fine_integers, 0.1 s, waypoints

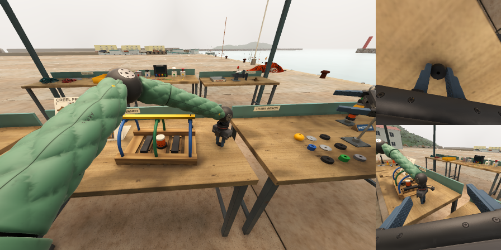R 584 -656 355, 63 77 -7, 76 -60 26, 110. L 754 -260 16, 0 0 -100, -82 -57 0, 29. Base. Head -4 31. Camera 150 -15 534, 85 -6 -52, -7 -100 -1
58447,-65614,35481,-17126,-11040,-18077,11000,75368,-26025,1604,27808,-14603,12,2861,0,0,0,-730,5386

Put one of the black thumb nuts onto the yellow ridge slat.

58396,-65633,35492,-17139,-11074,-18000,11000,75278,-25220,5591,27847,-14620,-68,15,24,42,-1,-707,5383
